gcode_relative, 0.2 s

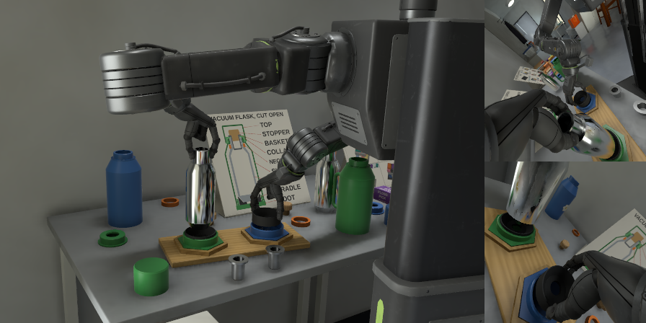R 304 186 80, 0 0 -100, 85 53 0, 63, tips 12 3 104, 20 79 105, 5 78 105, -8 36 47, -18 35 43. L 282 355 236, 0 0 -100, -29 96 0, 30, tips 12 -18 105, 21 -61 106, 5 -61 105, -9 -36 47, -18 -35 43. Base. Camera -761 537 501, 93 -25 -26, -25 -97 3

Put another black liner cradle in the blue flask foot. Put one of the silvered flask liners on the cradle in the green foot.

T1 G91 G1 X-0.5 Y-1.3 Z0.2 A0.0 B0.0 C0.0 S48.2
T2 G91 G1 X-0.3 Y-1.1 Z-0.4 A0.0 B0.0 C0.0 S15.5
